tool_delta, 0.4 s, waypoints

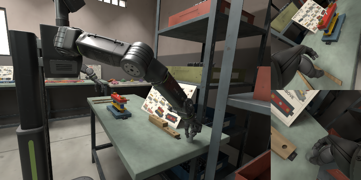R 293 334 614, 0 100 0, 87 0 50, 24, tips 12 20 105, 20 56 106, 6 58 106, -8 34 54, -18 33 49. L -336 240 1220, 0 100 0, -99 0 11, 43, tips 13 -11 105, 20 -67 105, 5 -68 105, -8 -34 56, -18 -33 50. Base. Camera 372, 1 18 98, 100 -4 0

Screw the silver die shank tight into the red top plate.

R509498472500501499485t501509498i499495499m500494498r500500498l500500498 L500500500500500500501t500501500i500500500m500500500r500500500l501500498 B500500500
